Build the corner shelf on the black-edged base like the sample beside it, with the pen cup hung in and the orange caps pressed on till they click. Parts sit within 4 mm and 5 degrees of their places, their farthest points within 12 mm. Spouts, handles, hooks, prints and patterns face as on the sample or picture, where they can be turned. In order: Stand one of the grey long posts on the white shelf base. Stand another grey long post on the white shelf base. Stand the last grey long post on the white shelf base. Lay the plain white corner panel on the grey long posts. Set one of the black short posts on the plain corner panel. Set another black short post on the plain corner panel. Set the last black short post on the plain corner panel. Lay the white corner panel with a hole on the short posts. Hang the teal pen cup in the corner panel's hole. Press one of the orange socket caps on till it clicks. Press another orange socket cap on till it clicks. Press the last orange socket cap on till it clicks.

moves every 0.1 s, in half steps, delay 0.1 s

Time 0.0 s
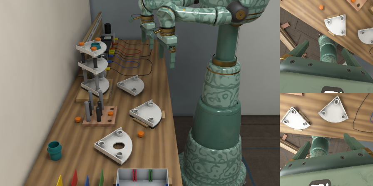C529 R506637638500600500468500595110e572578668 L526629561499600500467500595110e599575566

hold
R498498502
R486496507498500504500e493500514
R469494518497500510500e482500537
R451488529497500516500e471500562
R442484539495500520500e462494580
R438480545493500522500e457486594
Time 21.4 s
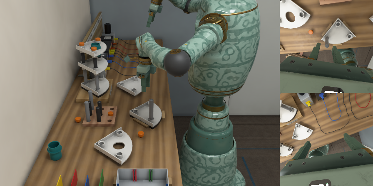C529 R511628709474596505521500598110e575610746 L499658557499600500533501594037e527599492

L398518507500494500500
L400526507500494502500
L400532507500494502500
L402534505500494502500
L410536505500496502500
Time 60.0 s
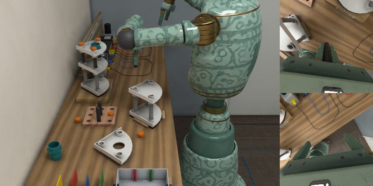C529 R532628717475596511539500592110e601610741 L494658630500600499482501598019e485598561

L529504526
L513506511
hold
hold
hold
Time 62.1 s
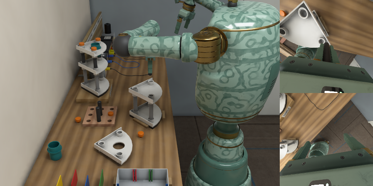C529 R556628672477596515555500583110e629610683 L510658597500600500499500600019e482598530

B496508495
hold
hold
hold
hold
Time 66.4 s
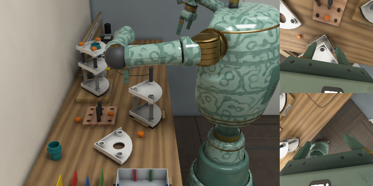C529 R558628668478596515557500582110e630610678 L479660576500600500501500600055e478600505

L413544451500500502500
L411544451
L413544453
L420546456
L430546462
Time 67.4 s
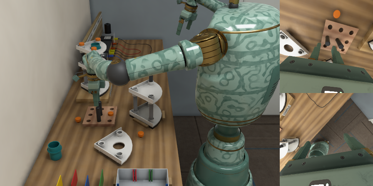C529 R558628668478596515557500582110e630610678 L446680558500600500500500600036e480611496

hold
L502498500
hold
L502506502
L500520506
L500542506500498498500
L500564504
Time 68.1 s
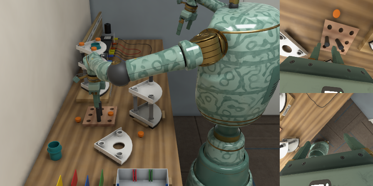C529 R558628668478596515557500582110e630610678 L446683559500600500500500600036e480612497

L500580502
L500582500
L502570500
L502548500
L500526500
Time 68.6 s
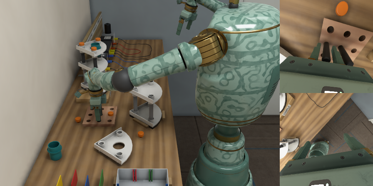C529 R558628668478596515557500582110e630610678 L446703560501600500500500600036e483622503

L500510500
hold
hold
L502500500500500500464
hold
hold
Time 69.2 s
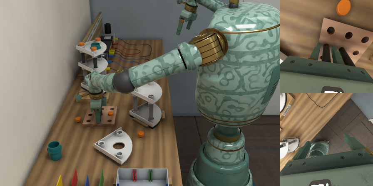C529 R558628668478596515557500582110e630610678 L446705560501600500500500600019e484624504

L500498498
hold
hold
hold
L500484500
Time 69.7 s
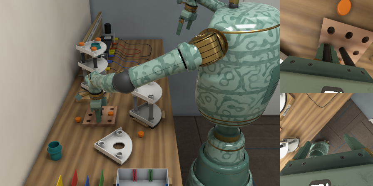C529 R558628668478596515557500582110e630610678 L446705560501600500500500600019e484624504

L500466500
L506438500
L516418499
L536408498500500500500
L556410497
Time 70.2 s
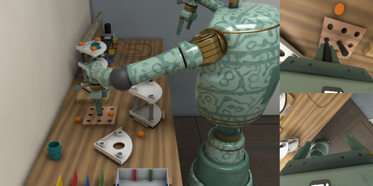C529 R558628668478596515557500582110e630610678 L448691560500600500500500600019e482618499

L576420498
L590434497
L600446495
L604450494
L604452494
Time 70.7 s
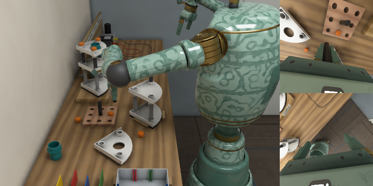C529 R558628668478596515557500582110e630610678 L470673559499600501500499600019e480609488

L604454496
L604456496
L604456494
L602460495
L594468495
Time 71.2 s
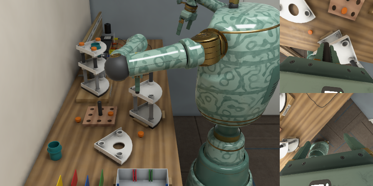C529 R558628668478596515557500582110e630610678 L500660557500600500500500600019e479600487

L570486498
L542500500
L520504499
hold
hold
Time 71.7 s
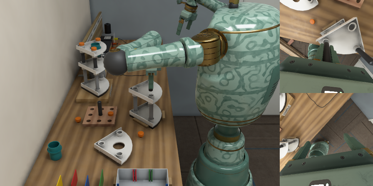C529 R558628668478596515557500582110e630610678 L510658556500600500500500600019e478599491

hold
L502510500
L504520500
L504526500
L502528498500500502500
L502528498
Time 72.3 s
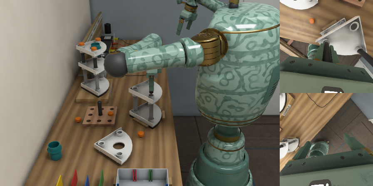C529 R558628668478596515557500582110e630610678 L511663556501600500499500600019e479603491

L502524500
L500520500
L500520500500500500540
L500518500498500498540
L500510500500500500540
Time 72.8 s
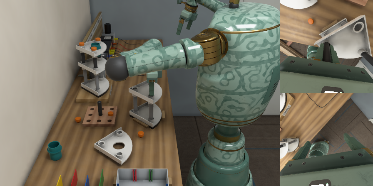C529 R558628668478596515557500582110e630610678 L511668556500600500500500600043e479606492

L500500500500500500540
L502498498
hold
hold
L500508500
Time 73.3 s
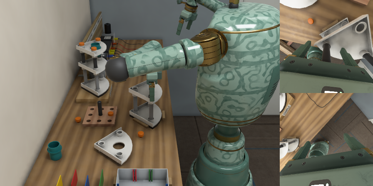C529 R558628668478596515557500582110e630610678 L511669556500600499500501600098e479606492

L500516498
L502522498
L500528496
L500526496
L502526496
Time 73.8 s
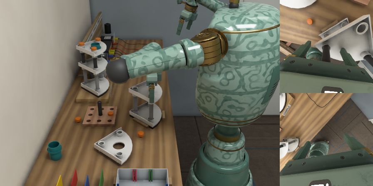C529 R558628668478596515557500582110e630610678 L510671556500600500500500600098e480607491

L502526496
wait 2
L502514496
L502496496
L502464498e496482498
L502428500
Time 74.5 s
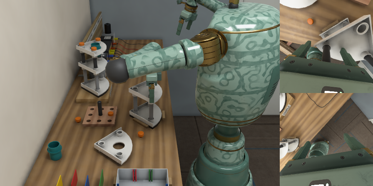C529 R557628668478596515557500582110e630610678 L510668556501600499500501600098e479606491

L502410500
L496412500
L478436505
L456466510
L431500516
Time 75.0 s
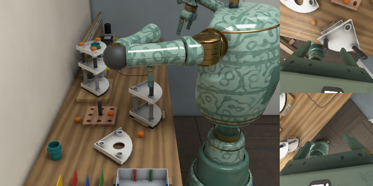C529 R558628668478596515557500582110e630610678 L506650557500600499500501600098e478593491

L413522521
L407536521
L407544521502502502460e502540504
L409546523502502502460
L409546523500500502460
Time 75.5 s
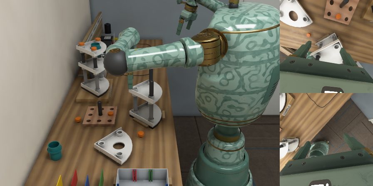C529 R558628668478596515557500582110e630610678 L482659563501600500500500600065e479601491

L407546523500500502472
L407548523
L409548521
L411548521
L419550520
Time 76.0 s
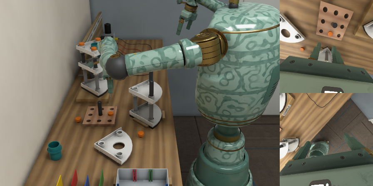C529 R558628668478596515557500582110e630610678 L458671569501600499500501600037e479608501

L429550518
L451542511
L474530505
L490514503
L498504500
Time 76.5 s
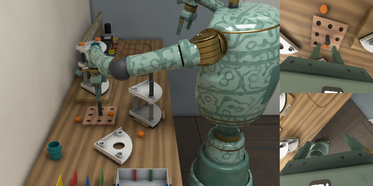C529 R558628668478596515557500582110e630610678 L446680572500600499500501600037e480613510

hold
hold
L500514504
L498532506502500500500
L498556506
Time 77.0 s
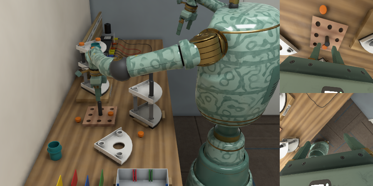C529 R558628668478596515557500582110e630610678 L446684573500600500500500600037e481615511

L498574502
L502584500
L502580500500498502500
L502560500
L500538500
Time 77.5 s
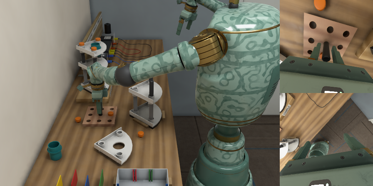C529 R558628668478596515557500582110e630610678 L446703574500600500500500600037e486625517

L500518498
hold
hold
L500498500500500500463
hold
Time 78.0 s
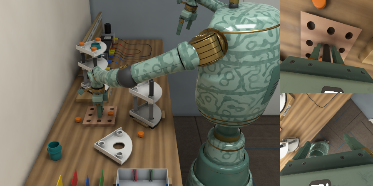C529 R558628668478596515557500582110e630610678 L446705573499600500500500600019e487626518

hold
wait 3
L500486500
L502468500
L504440500
L508418500
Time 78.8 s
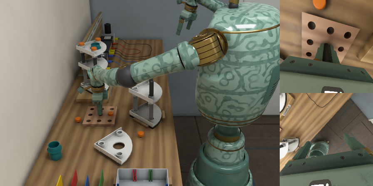C529 R558628668478596515557500582110e630610678 L446702574499600500500500600019e486624517

L520404501
L534400502
L554406503
L570416502e486454467
L582430502e489458473
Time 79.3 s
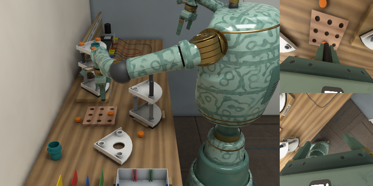C529 R558628668478596515557500582110e630610678 L453679574499600501500499600019e480614507

L590440503
L594446505
L594448505
L594456503
L588466503
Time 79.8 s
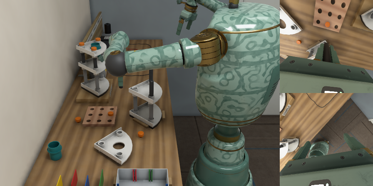C529 R558628668478596515557500582110e630610678 L476662575499600501500499600019e478604502

L566482502
L540496502
L518504501
hold
L502500500
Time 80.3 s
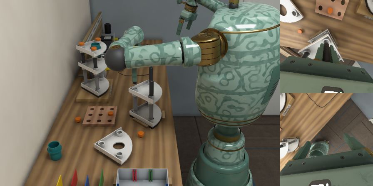C529 R558628668478596515557500582110e630610678 L491659575500600500500500600019e478601504

hold
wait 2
L500508500
L500518500
L502526500
L500528500
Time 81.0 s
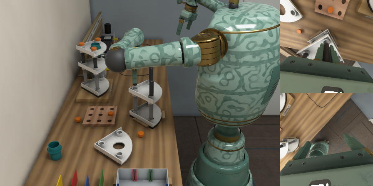C529 R558628668478596515557500582110e630610678 L491661575500600500500500600019e478602504

L500526500
L500524498
L502520498
L502522498498500500540
L502522498498500500540
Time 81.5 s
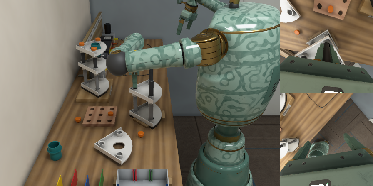C529 R558628668478596515557500582110e630610678 L491666575499600501500499600019e478606504

L500518498500502500540
L500502500500500500540
L502504498500500500540
L500504498500500500510
hold
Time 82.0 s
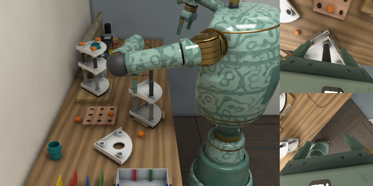C529 R558628668478596515557500582110e630610678 L491668575499600500500500600102e479607504

L500512498
L500520498
L500530498
L500534496
L500532496
L498526496
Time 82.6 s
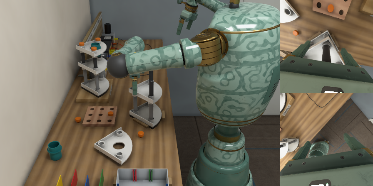C529 R558628668478596515557500582110e630610678 L491671575499600500500500600102e479608504

hold
hold
hold
L500512496
L500494496
L500460496
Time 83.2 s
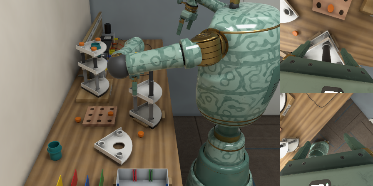C529 R558628668478596515557500582110e630610678 L491671575499600500500500600102e479608504

L500420498
L502398500500504500500e494444500
L500394496500508500500
L495402482500514500500
L488416465500520500500
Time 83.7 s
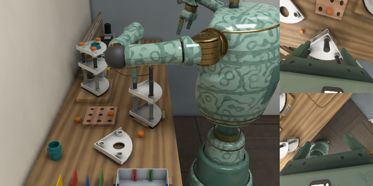C529 R558628668478596515557500582110e630610678 L491652575499600500503500600102e478597503

L479454439500524498500
L470496418500524498460
L467530408498524500460
L467546410498522500460
L469554410498520500467
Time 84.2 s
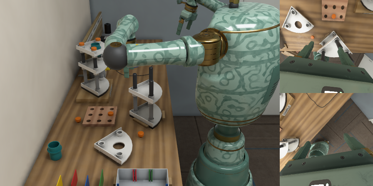C529 R558628668478596515557500582110e630610678 L485643558500600501523499597065e479593486

L469556410500518500500
L469556412500518500500
L469556412500518500500
L469554414498518502500
L469554414498518502500
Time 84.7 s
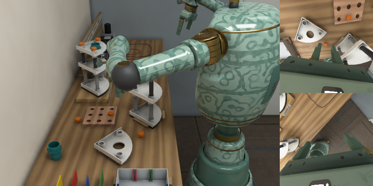C529 R558628668478596515557500582110e631610678 L476658534500600501540499592032e489600463

L467554412500518500500
L467554412500518500500
L469554414500520500500
L471556413500520500500
L472556421500518500500
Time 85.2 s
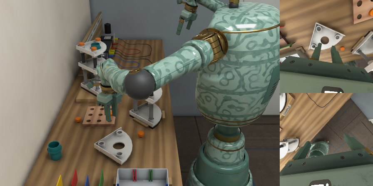C529 R558628668478596515557500582110e630610678 L467673511500600501555499583032e499599448

L476554431500516502500
L483544453500512502500
L493530474498508500500
L498514492498504500500
L500504498
